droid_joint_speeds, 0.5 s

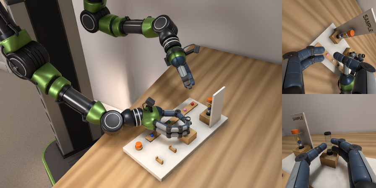R joints -31 17 49 114 -48 -34, 606 190 72, 83 55 0, 55 -83 0, 10, tips 0 -14 145, 12 13 146, -12 13 146. L joints 23 -19 120 53 -52 98, 497 302 104, 57 9 -81, 69 -58 43, 20, tips 0 19 129, 12 -18 130, -12 -18 130. Torso joints 654. Camera 1083 -224 709, -68 38 -62, 53 84 -7

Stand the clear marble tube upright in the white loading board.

[0.00, 0.01, -0.04, 0.02, -0.01, -0.03, 1.00, 0.000, 0.000, 0.000, 0.000, 0.000, 0.000, 0.000, 0.000, 0.000, 0.00, 0.00, 0.00, 0.00, 0.00, 0.00, 0.85, 0.000, 0.000, 0.000, 0.000, 0.000, 0.000, 0.000, 0.000, 0.000, 0.000]
